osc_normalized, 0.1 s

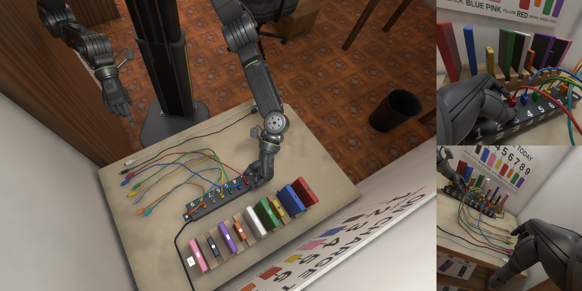R 408 81 142, 18 24 -96, 88 39 26, 60, tips 13 -11 103, 13 88 104, 5 36 63, -9 33 56, -18 33 50. L 540 468 50, 40 -61 -68, -83 -56 2, 6, tips 15 -28 104, 13 -56 105, 5 -38 53, -9 -36 47, -19 -35 43. Base. Camera 763 405 759, -42 -6 -90, -16 99 1

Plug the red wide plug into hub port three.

[0.000, 0.000, 0.000, 0.000, 0.000, 0.000, -0.50, 0.000, 0.000, 0.000, 0.000, 0.000, 0.000, 0.000, 0.000, 0.000, 0.000, 0.000, 0.000, 0.000, 0.000, 0.000, -0.001, 0.002, 0.020, 0.074, 0.049, 0.014, 0.84, 0.000, 0.000, 0.000, 0.000, 0.000, 0.000, 0.000, 0.000, 0.000, 0.000, 0.000, 0.000, 0.000, 0.000, 0.000, 0.000, 0.000, 0.000]
